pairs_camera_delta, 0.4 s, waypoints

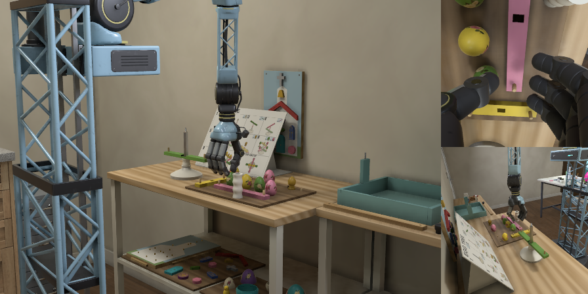R 24 77 2183, 0 98 17, -73 12 -67, 38, tips 0 -32 176, 30 29 178, 0 29 178, -30 29 178. Camera 527, -1 -99 -16

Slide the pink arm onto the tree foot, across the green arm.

position x=+5 y=+55 z=-1 rotation rx=-0.5 ry=+0.1 rz=-0.5 grip=+1 thumb thumb_x=+0 thumb_y=+0 thumb_z=+0 index index_x=+0 index_y=+0 index_z=+0 middle middle_x=+0 middle_y=-1 middle_z=+0 ring ring_x=+0 ring_y=+0 ring_z=+0
